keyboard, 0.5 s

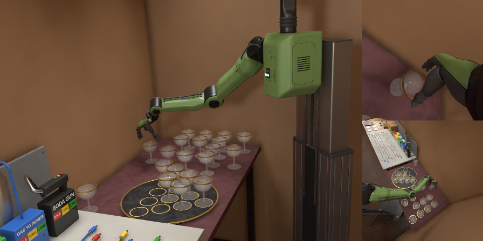R -223 635 1937, 16 95 26, -85 0 52, 94, tips 15 -8 124, 24 101 125, 6 101 125, -10 40 66. Base. Camera 774, -2 28 96, 100 8 0

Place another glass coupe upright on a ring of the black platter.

> d1 f25 s1 q3 x5 thumb 0 4 0 index 0 -5 0 middle 0 -5 0
